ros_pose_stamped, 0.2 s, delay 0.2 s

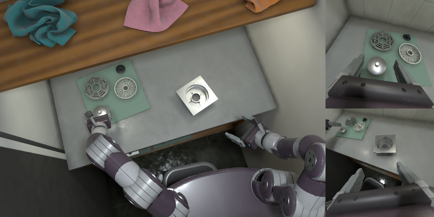R 307 -145 247, 56 39 -73, 58 -82 0, 94. L 522 431 99, 76 8 -64, 11 -99 1, 84. Base. Camera 162 193 1356, 24 -5 -97, -19 -98 0
right_pose: {position: {x: 0.3066, y: -0.1447, z: 0.2470}, orientation: {x: -0.887, y: -0.283, z: -0.348, w: 0.111}}
right_gripper: {position: 0.0940}
left_pose: {position: {x: 0.5216, y: 0.4309, z: 0.0988}, orientation: {x: -0.905, y: -0.050, z: -0.422, w: 0.020}}
left_gripper: {position: 0.0840}
base: {forward: 0.0000, left: 0.0000, turn_left: 0.000}

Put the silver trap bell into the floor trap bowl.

right_pose: {position: {x: 0.3062, y: -0.1449, z: 0.2471}, orientation: {x: -0.887, y: -0.283, z: -0.349, w: 0.111}}
left_pose: {position: {x: 0.5280, y: 0.4323, z: 0.0882}, orientation: {x: -0.905, y: -0.049, z: -0.421, w: 0.020}}
left_gripper: {position: 0.0460}
base: {forward: -0.0001, left: -0.0001, turn_left: 0.000}
